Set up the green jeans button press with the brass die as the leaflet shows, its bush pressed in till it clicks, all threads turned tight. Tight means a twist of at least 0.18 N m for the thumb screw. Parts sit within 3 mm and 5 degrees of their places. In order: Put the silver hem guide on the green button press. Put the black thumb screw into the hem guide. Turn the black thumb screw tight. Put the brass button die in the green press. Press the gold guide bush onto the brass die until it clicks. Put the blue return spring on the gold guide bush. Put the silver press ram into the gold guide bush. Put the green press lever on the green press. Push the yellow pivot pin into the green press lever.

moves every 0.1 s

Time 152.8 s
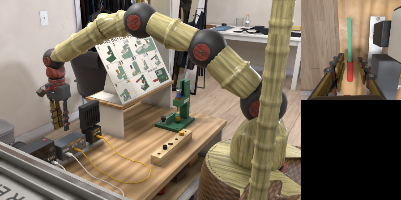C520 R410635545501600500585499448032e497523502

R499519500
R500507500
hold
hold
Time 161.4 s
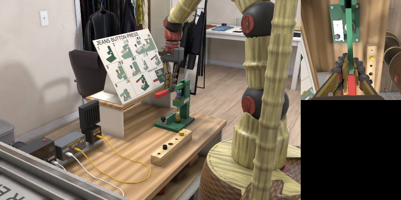C520 R524605582497600494584499446011e564479505

R503498503
R504499503
R504499503
R503499503
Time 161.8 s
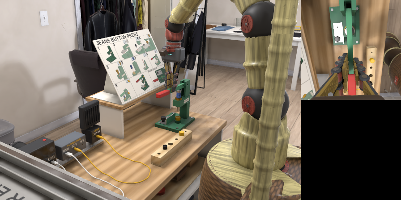C520 R525605584497600494584500446011e564479506

R503498503501500499500
R503498503
R503498502
R503498502
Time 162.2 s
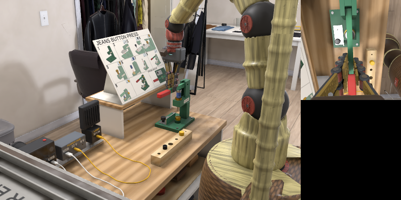C520 R526606586498600495584499446011e564480507

R503498503501500500500
R503498503
R504498503501500499500
R504498503501500499500
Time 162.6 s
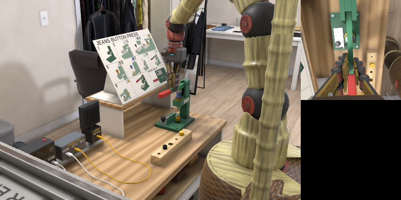C520 R528606588499600496584499446011e564480508

R503498503502500499500
R503499503
R503499503501500499500
R503498502501500500500
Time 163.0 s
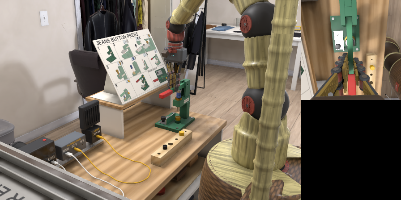C520 R529607589500600498584499446011e564481509

R500497499500500500500
hold
R500497499500500500500
hold
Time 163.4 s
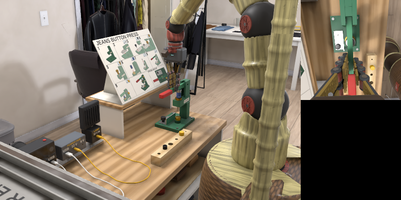C520 R529607589500600498584499446011e564481509

hold
hold
R500498498501500500500
R500499498503500499514
hold
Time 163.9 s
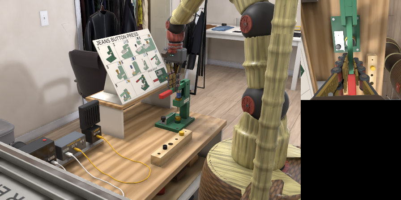C520 R528607589500600500584500446011e564480508

hold
hold
hold
hold
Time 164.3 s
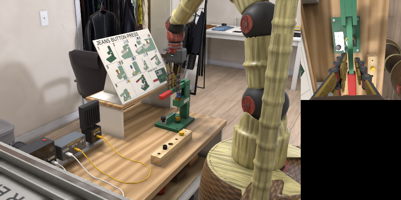C520 R529607589500600500584500446023e564480507

hold
R500499498
R500497498
R501488498
R501478498500500500510
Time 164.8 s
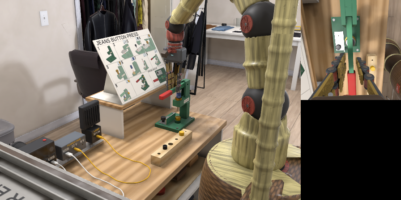C520 R528605589500600500584500446026e564480507

R503473495
R507475490
R514486478
R520498468
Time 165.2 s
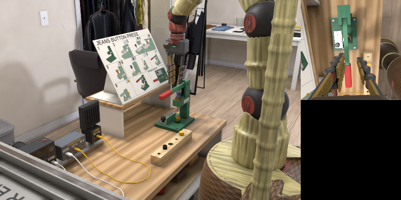C520 R531596585500600500584500446034e567476500

R521510460
R518518458
R512528459
R506534463
